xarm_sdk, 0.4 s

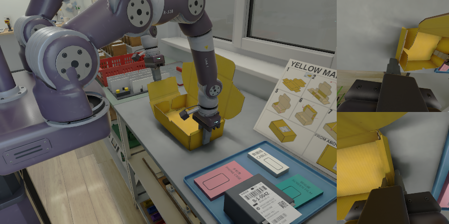R 474 -105 806, 0 12 -99, -1 -99 -12, 13. L 474 205 935, 0 -22 -98, -1 -98 22, 0. Base. Camera -6 -657 1323, 45 75 -48, 84 -55 -6
right.set_servo_cartesian([473.6, -105.3, 806.3, -173.3, -0.1, -0.6])
right.set_gripper_position(115)
left.set_servo_cartesian([474.4, 205.1, 935.5, 167.3, -0.4, -0.8])
left.set_gripper_position(0)
base.move(0.0, 0.0, 0.0)

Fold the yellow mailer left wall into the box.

right.set_servo_cartesian([471.6, -104.4, 798.5, -173.4, 0.0, -0.6])
right.set_gripper_position(0)
left.set_servo_cartesian([473.4, 128.9, 940.4, 169.2, -0.3, -1.0])
left.set_gripper_position(362)
base.move(0.0, 0.1, 0.0)
